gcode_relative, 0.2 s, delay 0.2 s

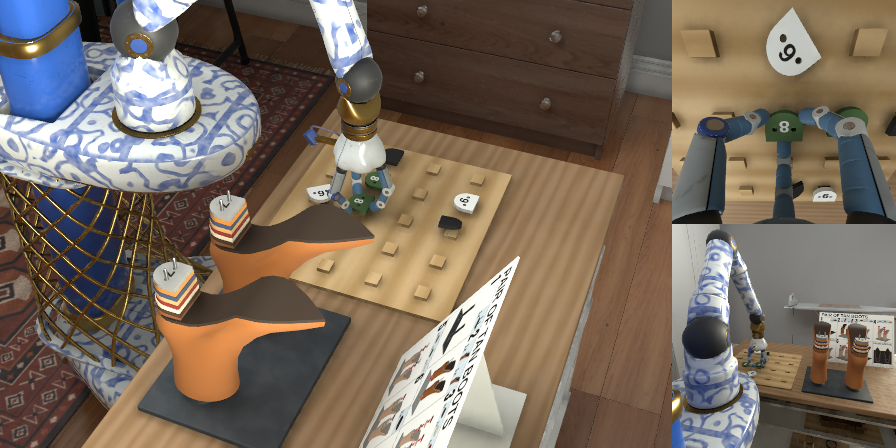R 462 4 33, 1 0 -100, 54 84 0, 38, tips 0 -27 146, 24 14 147, -22 13 147. Base. Camera 882 -1193 1100, -27 70 -66, 94 35 -2

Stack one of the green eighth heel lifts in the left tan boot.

G91 G1 X0.4 Y-9.2 Z50.8 A0.0 B0.0 C0.0 S21.2
M100 (index) 0.1 1.2 1.3
